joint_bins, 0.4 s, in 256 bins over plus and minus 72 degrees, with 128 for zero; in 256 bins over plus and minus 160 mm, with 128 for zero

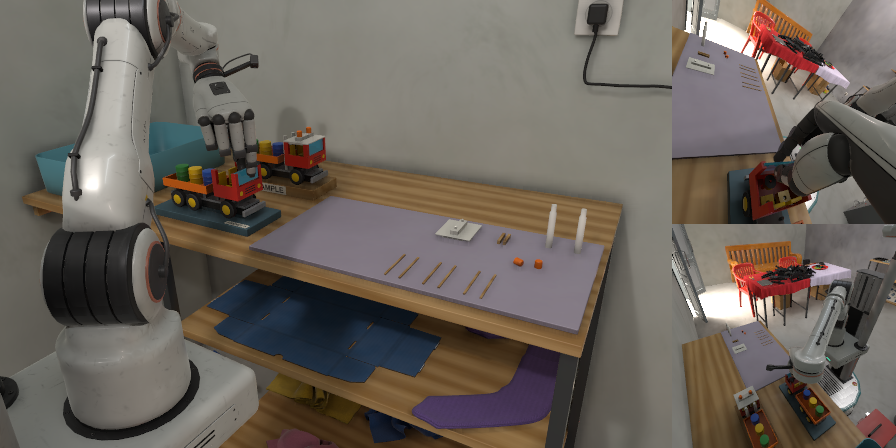R joints -34 35 70 -84 153 92, 534 208 128, 0 -13 -99, -54 -83 11, 0, tips 17 55 175, 27 76 178, 9 64 89, -14 61 79, -31 59 72. Torso joints 375. Base. Camera -258 -545 465, 76 51 -40, 55 -84 -3

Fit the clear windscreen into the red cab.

128 123 130 123 127 119 10 130 121 129 126 137 128 128 126 137 128 126 133 128 126 132 128 128 128 128
